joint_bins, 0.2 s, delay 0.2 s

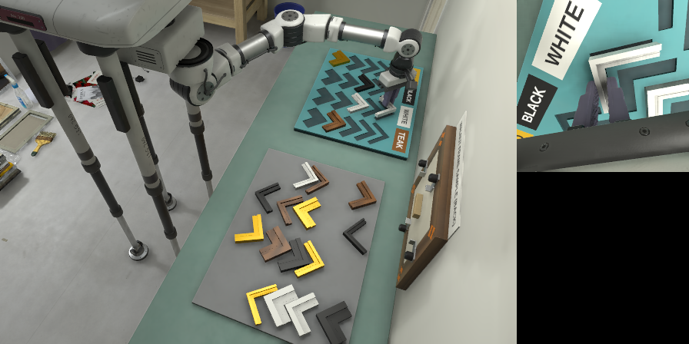R joints -65 96 91 65 84 91 44, 783 343 45, 0 0 -100, -70 -71 0, 13. Torso joints 601. Base. Camera 721 -730 896, -22 58 -79, 93 36 0

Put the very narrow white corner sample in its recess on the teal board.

128 126 129 127 129 126 128 16 128 128 128 128
